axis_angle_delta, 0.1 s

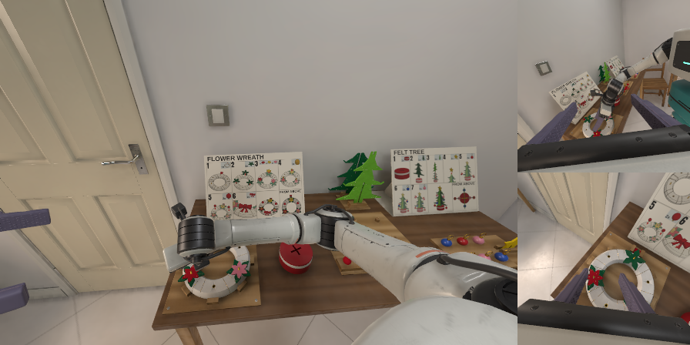R 525 -104 881, 52 -4 -85, -7 -100 0, 72. L 437 98 1164, 3 -96 -28, -100 -2 -3, 128. Base. Head -36 30. Camera 143 -53 1365, 70 -51 -50, -59 -81 0

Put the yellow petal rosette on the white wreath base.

right position: -2.1 -4.8 0.3; rotation: -0.17 0.14 -0.97 2.5
left position: 0.0 0.0 0.0
base: 0.0 0.0 0.0
head: 0.1 0.1
